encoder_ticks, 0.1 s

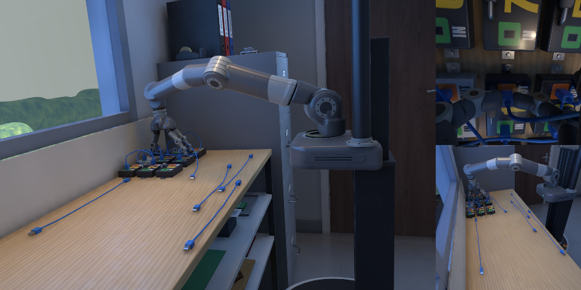R joints -12 64 -50 55 -109 -98 1, 748 -116 43, -10 -2 -100, -99 -2 10, 9, tips 0 -18 158, 30 99 175, 0 14 160, -30 95 176. Torso joints 710. Base. Camera -11 1330 378, 33 -92 -19, -94 -32 -9
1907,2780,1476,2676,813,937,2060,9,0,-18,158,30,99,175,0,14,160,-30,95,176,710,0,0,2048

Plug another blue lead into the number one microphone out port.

1905,2783,1475,2683,813,949,2051,0,0,6,141,30,98,176,0,-22,132,-30,95,176,710,0,0,2048
